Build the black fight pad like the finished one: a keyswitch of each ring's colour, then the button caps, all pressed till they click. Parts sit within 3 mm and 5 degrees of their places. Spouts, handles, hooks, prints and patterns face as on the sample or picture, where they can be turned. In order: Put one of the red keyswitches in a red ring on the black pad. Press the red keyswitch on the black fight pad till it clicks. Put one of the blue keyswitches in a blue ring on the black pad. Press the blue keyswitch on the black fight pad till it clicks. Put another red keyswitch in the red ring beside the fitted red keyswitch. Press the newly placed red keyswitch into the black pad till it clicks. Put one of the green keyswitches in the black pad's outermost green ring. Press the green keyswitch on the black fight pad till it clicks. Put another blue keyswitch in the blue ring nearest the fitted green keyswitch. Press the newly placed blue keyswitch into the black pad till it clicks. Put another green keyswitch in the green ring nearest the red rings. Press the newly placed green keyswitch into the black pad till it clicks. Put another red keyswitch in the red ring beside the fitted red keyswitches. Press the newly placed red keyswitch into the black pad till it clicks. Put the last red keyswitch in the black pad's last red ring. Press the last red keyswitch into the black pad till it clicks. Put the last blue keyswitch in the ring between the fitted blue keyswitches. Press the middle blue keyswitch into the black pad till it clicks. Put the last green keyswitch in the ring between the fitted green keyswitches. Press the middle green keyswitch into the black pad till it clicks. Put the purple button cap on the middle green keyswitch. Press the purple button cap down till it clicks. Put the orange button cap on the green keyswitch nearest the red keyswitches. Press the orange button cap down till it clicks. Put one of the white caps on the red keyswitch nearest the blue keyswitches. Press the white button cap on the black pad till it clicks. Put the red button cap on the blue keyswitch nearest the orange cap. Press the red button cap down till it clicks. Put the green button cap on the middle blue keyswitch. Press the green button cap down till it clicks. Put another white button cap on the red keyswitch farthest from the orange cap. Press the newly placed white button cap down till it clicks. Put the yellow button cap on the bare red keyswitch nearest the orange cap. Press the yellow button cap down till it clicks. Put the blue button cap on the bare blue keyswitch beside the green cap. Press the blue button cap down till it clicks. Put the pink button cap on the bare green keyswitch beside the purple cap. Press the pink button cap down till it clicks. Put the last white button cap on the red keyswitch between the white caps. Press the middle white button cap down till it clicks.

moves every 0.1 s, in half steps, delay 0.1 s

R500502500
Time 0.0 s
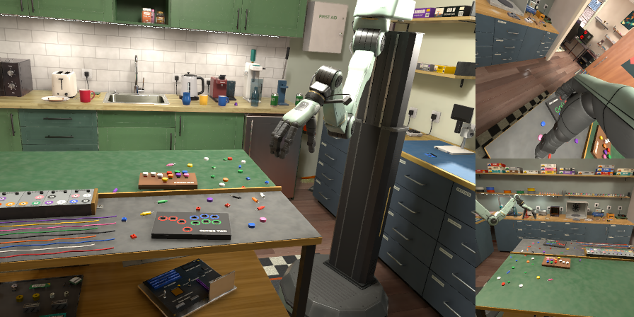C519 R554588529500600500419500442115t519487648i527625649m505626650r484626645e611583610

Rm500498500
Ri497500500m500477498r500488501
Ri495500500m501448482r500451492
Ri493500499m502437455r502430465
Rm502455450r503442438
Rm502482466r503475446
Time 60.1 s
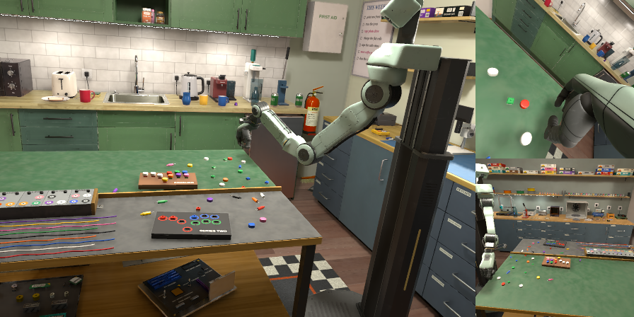C519 R513645717501600500451500587012t522534629i524578631m508553590r487549580e588622638

R425510461500464503500
R431520466500466503500
R446538474499470502500
R465550483499478502500
R484548491500486503500
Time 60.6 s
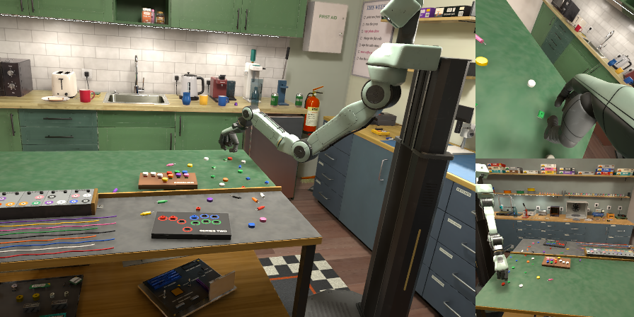C519 R496652708501600500428500569012t522534629i524578631m508553590r487549580e584620637

R494538498500492503500
R500524500
R502514501
R502508501500500500500
hold
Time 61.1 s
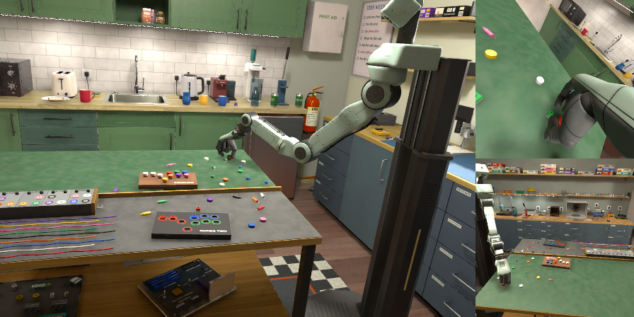C519 R495657708500600500425500566012t522534629i524578631m508553590r487549580e585621637

R500502500
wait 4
R502504501
hold
hold
hold
R497512497500498500500
R495522496i500498500
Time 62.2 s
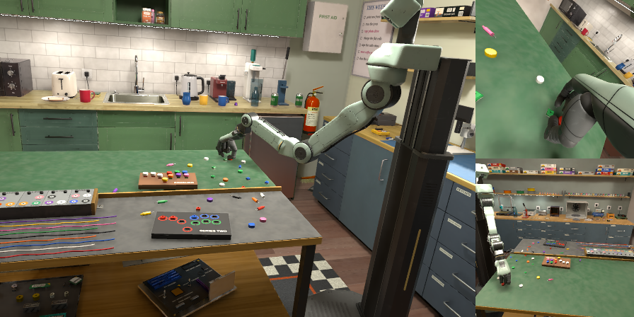C519 R496658708500600500425500566012t522534629i524578631m508553590r487549580e585621637

R497524497t500503500i500495500
R498520499t500503500
R500512500t500504500i501495500
Ri501495500
R501506498t500503500i501495500
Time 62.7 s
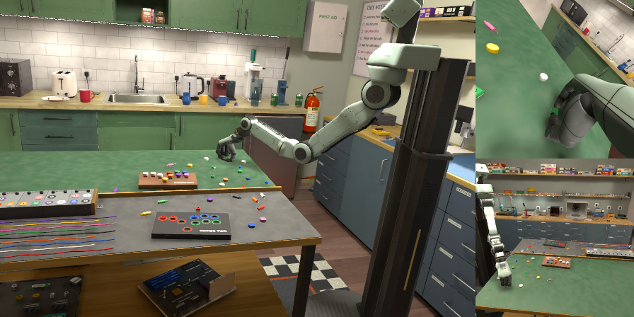C519 R495662708500600500425500566006t523538629i524572630m508553590r487549580e585621636

Rt500498499i499500500
Rt500500499i500499499m500500499r500500499
Rt500503498i500497498m500499496r500500496
hold
Rt500504499i500496500m500500496r500500496
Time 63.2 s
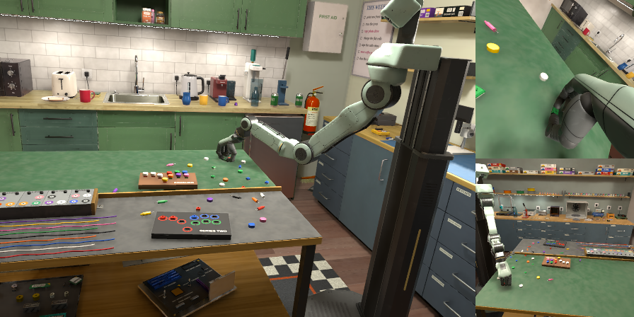C519 R495662708500600500425500566004t522538628i524570629m508552587r487549577e585622636

R500500500m500500496r500500497
R500486500i501496499m500500496r500500497
R500468494500498500500t501505499m500500496r500501497
R498448472500494500500i501495498m500500496r500501497
R499444443500492500500
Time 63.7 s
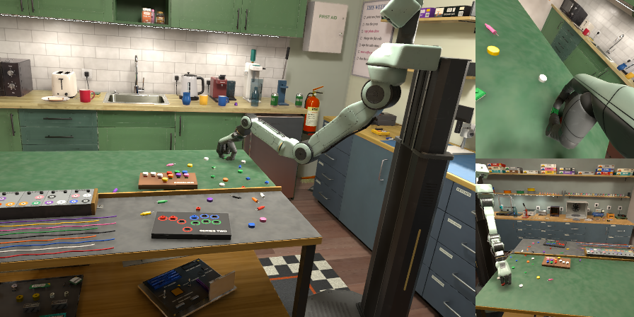C519 R495657707500600500424500565003t522539629i525569630m508552581r487549572e585622636

R499462416500490500500m500500497r500501497
R500488399500488500500
R498502392498488499500m500501498r500501498
R498504392498488499500
R498504392498488499500
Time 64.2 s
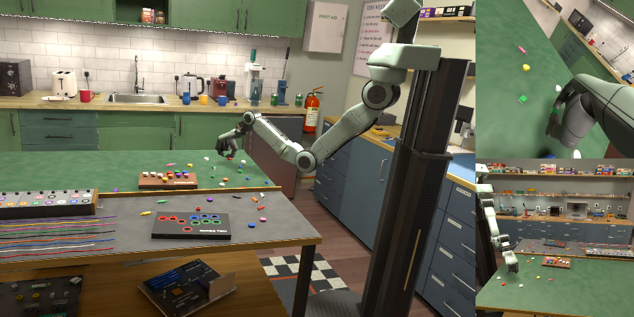C519 R495650682499600501418499557003t522539629i525569631m508553577r487551568e589630623

R500504391498488499500
R500504391498488499500
R498504392498486499500
R498504392498486499500
R498502392498488499500
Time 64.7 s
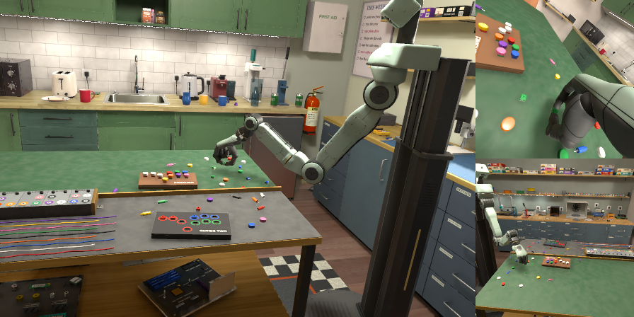C519 R494650653499600501412499547003t522539629i525569631m508553577r487551568e593636610

R498504392498488499500
R498502392498488499500
R500504394498488499500
R500502394499488502500
R500502394499488502500
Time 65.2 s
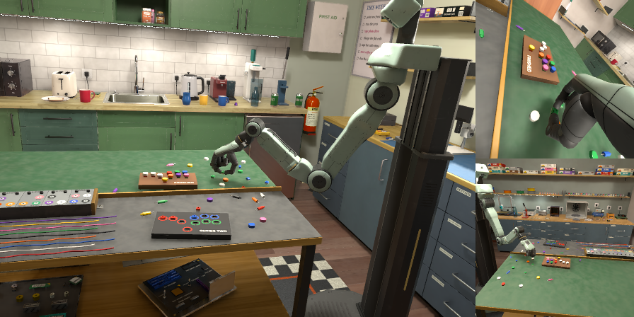C519 R494651623500600501407500536003t522539629i525569631m508553577r487551568e597639599

R499502395498486499500
R498504392498486499500
R498504392498488499500
R499502395498488499500
R499502395499488502500
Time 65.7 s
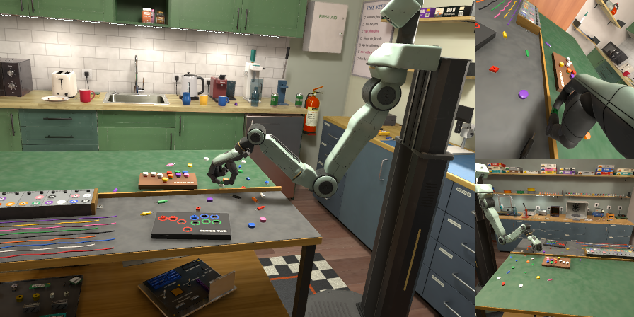C519 R494651594500600501403500525003t522539629i525569631m508553577r487551568e597640590

R499502395499488502500
R500502394498488499500
R500502394498488499500
R499502395500486500500
R497502394499486502500
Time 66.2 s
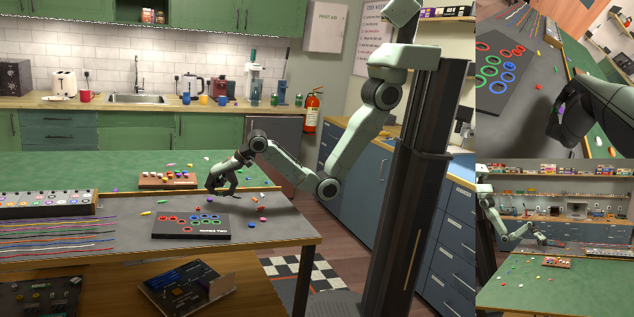C519 R494651564500600501401500514003t522539629i525569631m508553577r487551568e596638580

R499502395497488500500
R500502397498488499500
R499502401500488500500
R498502414499490502500
R500504431499492502500
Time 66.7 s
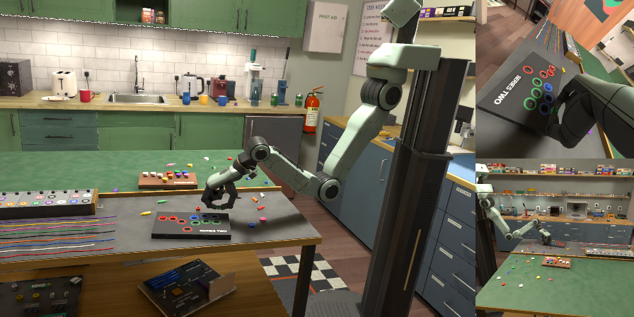C519 R493651536500600501400500502003t522539629i525569631m508553577r487551568e592635570

R501512456
R500518476497496500500
R499518492
R500514500
R500510503
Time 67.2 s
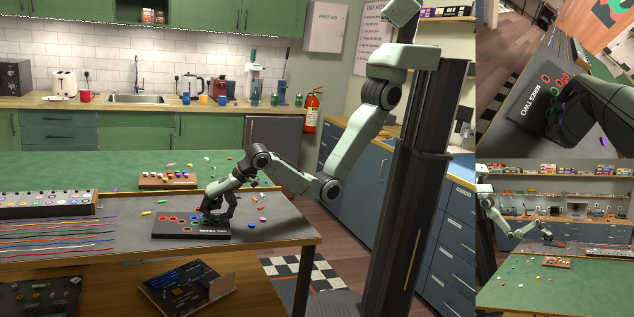C519 R493654527500600500400500499003t522539629i525569631m508553577r487551568e593635568

hold
R500506500
hold
hold
hold
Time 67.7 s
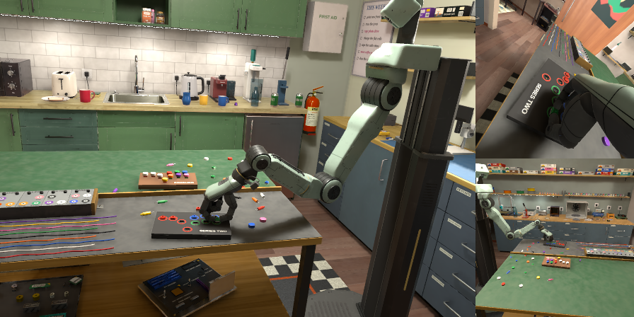C519 R493655528500600500400500499003t522539629i525569631m508553577r487551568e593635568

R496502502
R495502503
R496504502
R499508502
R500508500
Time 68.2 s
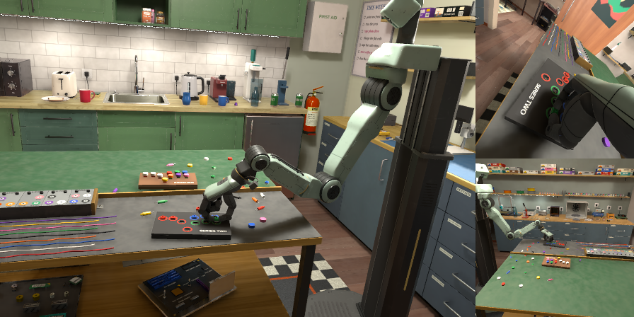C519 R492656528500600500400500499003t522539629i525569631m508553577r487551568e593635569

R500508500t501503498i501496498m500501499r500501499
R500508500t500501500i500499500m500500499r500501500
Rt500499500i500501500m500499500r500499500
Rm500499501r500499501
R500502500t500499500i500501500
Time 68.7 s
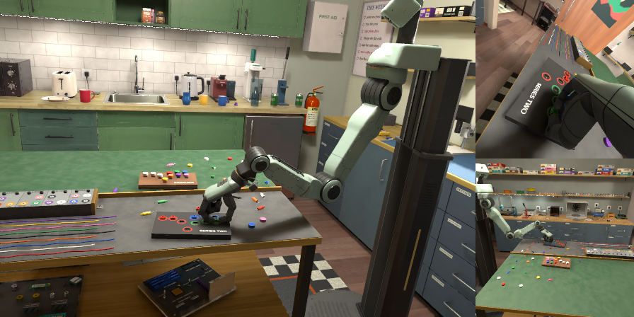C519 R492656528500600500400500499005t522537629i525570631m508553577r487551568e593635569

Rt500499500i500501500
R500498500t500497500i499504500
R500488500501500498500t500494500i499509500m500500504r500499503
R500478500t500496500m500500507r500499506
R498484499t500499500i500504500m500499508r500498507
Rt500502500m500500507r500499507
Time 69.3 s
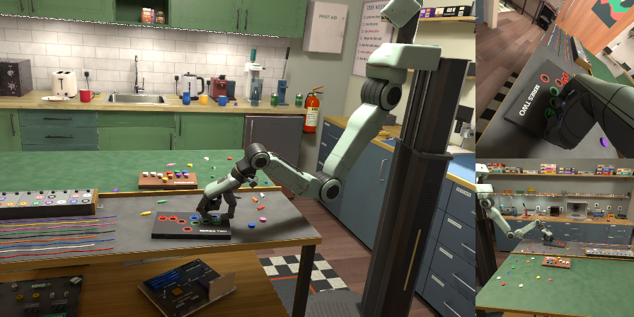C519 R492653528500600500400500499014t522532629i524579631m508552584r487549574e591634568

R500502500i500499500m500500505r500499505
Rm500501503
R497502500m499500502
R483502498498500499500r500500501
R469502496500500497500m500500501
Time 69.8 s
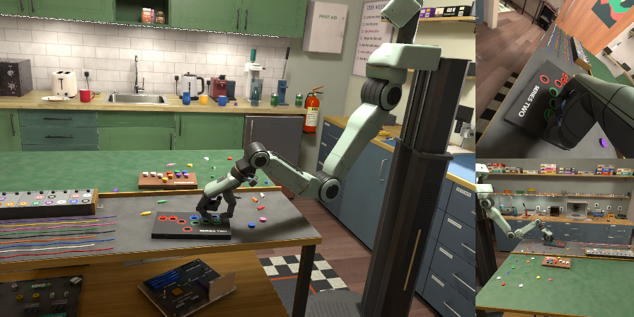C519 R491653528501600500400501499012t522534629i524578631m508552589r487548579e590633568

R476508497
R491514498
R502522501
R504532501
R504542501
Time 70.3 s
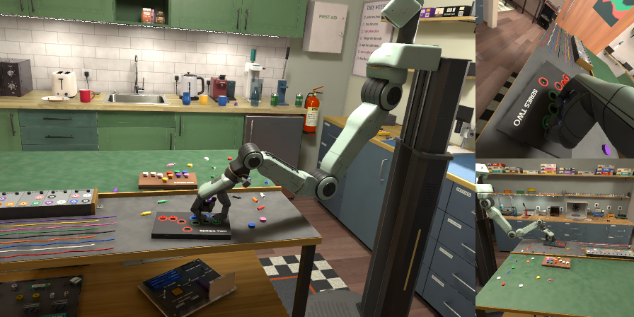C519 R488654527501600500400501499010t522536626i524578631m508552590r487548580e588632567

R502550501
R502550501
Rt500496506
Rt500495507
Rt501494508
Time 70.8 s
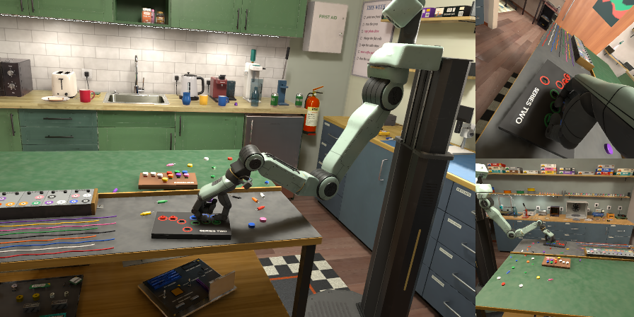C519 R488655527501600499400501499008t522538623i524578631m508552590r487548580e588632567

R499540502t501493509
R499514502
R499486504503502500500t501492510
R508474528502508501500t500491509
R519472557500514503500t500493505
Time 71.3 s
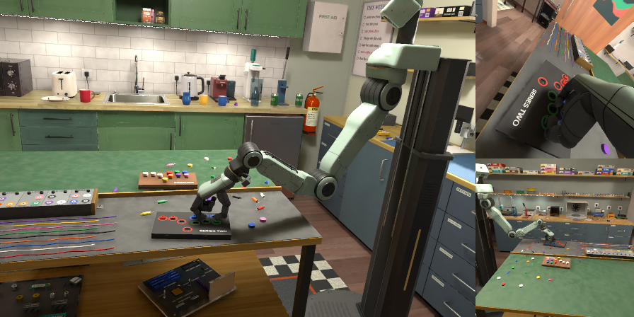C519 R488652530502600500400502501016t523531633i524578631m508552590r487548580e588632568

R530480584499520502500t500502497
R531494599500524500500t500505495
R530504603500526500500t500505495
R531504604501526498500
R533502606501526498500
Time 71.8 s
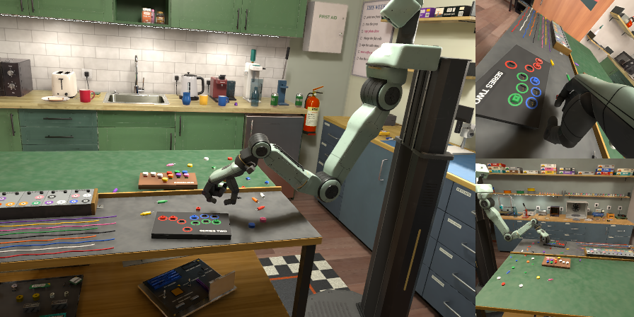C519 R497649556501600499403501523013t523534629i524578631m508552590r487548580e596638577

R533502606502526501500
R533504606503526500500
R531504604501526498500
R531502604501526498500
R531502604503526500500
